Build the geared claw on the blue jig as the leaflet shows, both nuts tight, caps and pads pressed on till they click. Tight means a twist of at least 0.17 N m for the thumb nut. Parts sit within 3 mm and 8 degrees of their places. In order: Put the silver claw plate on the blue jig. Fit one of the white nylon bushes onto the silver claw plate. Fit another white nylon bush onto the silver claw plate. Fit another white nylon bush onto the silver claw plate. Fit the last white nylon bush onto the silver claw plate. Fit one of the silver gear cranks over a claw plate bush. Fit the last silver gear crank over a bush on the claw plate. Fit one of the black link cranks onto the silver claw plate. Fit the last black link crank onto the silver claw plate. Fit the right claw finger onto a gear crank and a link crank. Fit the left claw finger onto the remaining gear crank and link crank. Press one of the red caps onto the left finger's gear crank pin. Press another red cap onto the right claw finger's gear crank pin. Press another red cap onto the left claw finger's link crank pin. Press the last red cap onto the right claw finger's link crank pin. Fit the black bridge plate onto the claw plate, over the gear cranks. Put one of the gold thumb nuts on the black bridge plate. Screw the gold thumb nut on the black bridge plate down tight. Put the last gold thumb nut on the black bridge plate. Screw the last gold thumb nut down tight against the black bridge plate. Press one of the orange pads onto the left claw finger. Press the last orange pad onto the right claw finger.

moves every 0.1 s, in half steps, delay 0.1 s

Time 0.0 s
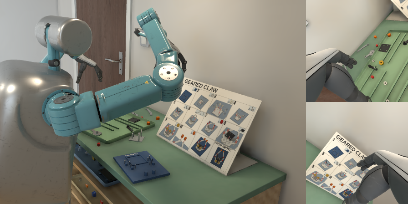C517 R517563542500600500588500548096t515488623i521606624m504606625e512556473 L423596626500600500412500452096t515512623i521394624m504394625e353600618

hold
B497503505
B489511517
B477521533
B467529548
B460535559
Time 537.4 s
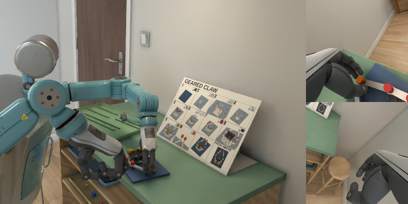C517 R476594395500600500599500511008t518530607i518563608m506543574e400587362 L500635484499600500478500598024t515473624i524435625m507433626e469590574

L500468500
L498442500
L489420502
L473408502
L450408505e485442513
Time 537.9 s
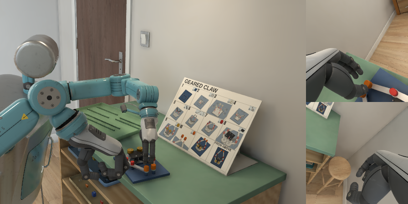C517 R476594395500600500599500511008t518530607i518563608m506543574e400587362 L499626484499600500478500598024t515473624i524434625m507433626e468585574

L433420507
L422436509
L428454509
L443468506
L462480504
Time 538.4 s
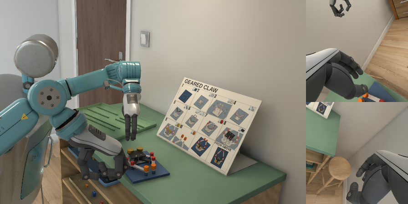C517 R476594395500600500599500511008t518530607i518563608m506543574e400586362 L484606486500600500478500598024t515473624i524434625m507433626e464573578

L483492502
L496498501
hold
hold
Lt503498500i500496501
Lt524489498i502477501m500488503
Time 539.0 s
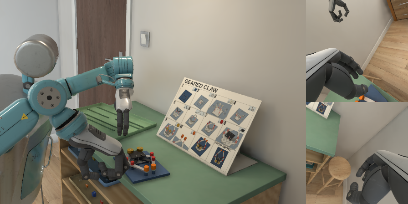C517 R476594395500600500599500511008t518530607i518563608m506543574e400586362 L477602487500600500478500598024t515473624i524434625m507433626e463571580

Lt545469487i503455495m500461503
Lt547452471i503437478m499431489
Lt525442458i501451476m498435479
Lt496450461i500469478
Lt487470477i500487487m498485489
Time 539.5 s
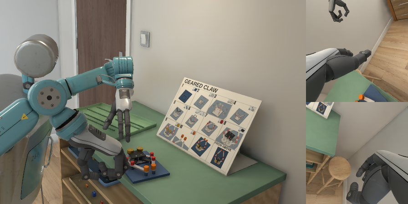C517 R476594395500600500599500511008t518530607i518563608m506543574e400586362 L477602487499600500478500598039t571418590i527366606m506361615e463571579

Lt493490492i500497498m499493493
Lt498503504i500507507m499515510
Lt494511513i501517515m500572515
Lt484517516i502522516m501604481
Lt476517513i502520512m501582445
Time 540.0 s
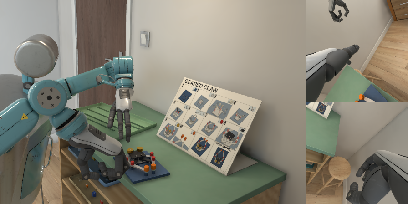C517 R476594395500600500599500511008t518530607i518563608m506543574e400586362 L477602487499600500478500598004t556406585i527372612m504400626e463571579

Lt480512507i501512506m501536447
Lt488505501
Lt496503500i500500499m500500493
Lt500503500i501498498m500500494
L502504509t500501499i501498498
